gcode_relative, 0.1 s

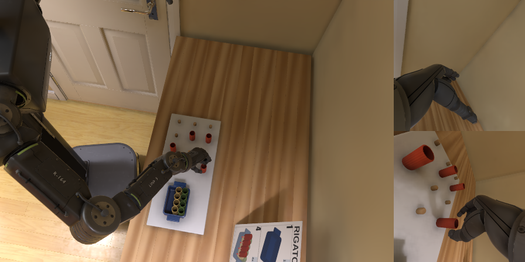R 555 -198 65, 44 -26 -86, 55 83 3, 21, tips 13 16 105, 13 63 106, 5 36 62, -9 34 55, -18 33 50. L 506 136 530, 74 -57 -34, -54 -82 19, 81, tips 13 10 103, 18 -89 104, 3 -89 105, -11 -90 102, -24 -88 86. Camera 476 -567 1165, 6 42 -91, 100 -9 2

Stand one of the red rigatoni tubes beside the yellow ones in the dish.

T1 G91 G1 X0.0 Y0.0 Z0.0 A0.0 B0.0 C0.0 S15.3
T1 M100 (thumb) -0.5 1.0 0.0
T1 M100 (index) -0.5 -1.6 0.0
